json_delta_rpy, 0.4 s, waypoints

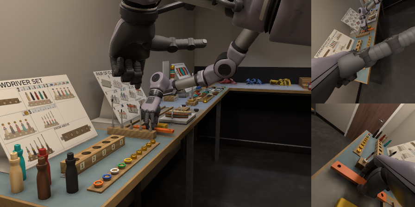R 507 -314 880, 0 0 -100, 24 97 0, 18, tips 14 30 124, 22 63 125, 5 63 125, -11 40 59, -27 38 55. L 390 330 1122, -9 15 -99, -49 85 17, 76, tips 122 -1 32, 30 -143 97, 5 -40 64, -11 -38 59, -27 -36 55. Base. Camera 267 822 1196, 19 -96 -18, -98 -20 0

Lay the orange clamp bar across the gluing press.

{"right": {"position": {"x": -5.0, "y": -23.4, "z": 66.0}, "rotation": {"roll": 0.0, "pitch": -0.1, "yaw": -5.4}, "grip": 0.04, "thumb": {"thumb_x": 3.4, "thumb_y": 27.4, "thumb_z": -10.6}, "index": {"index_x": -1.0, "index_y": -14.8, "index_z": -5.0}, "middle": {"middle_x": 0.0, "middle_y": -12.2, "middle_z": -5.1}, "ring": {"ring_x": 0.0, "ring_y": 1.4, "ring_z": -2.2}, "little": {"little_x": -0.1, "little_y": 1.4, "little_z": -2.3}}, "left": {"position": {"x": 0.3, "y": -0.4, "z": -0.1}, "thumb": {"thumb_x": 0.3, "thumb_y": -0.4, "thumb_z": 0.4}, "index": {"index_x": 0.5, "index_y": -0.1, "index_z": -0.1}, "middle": {"middle_x": 0.0, "middle_y": 0.2, "middle_z": 0.7}, "ring": {"ring_x": 0.4, "ring_y": 0.7, "ring_z": -0.3}, "little": {"little_x": -0.2, "little_y": 0.9, "little_z": 0.5}}, "base": {"forward": 0.0, "left": -0.3, "turn_left": 0.0}}
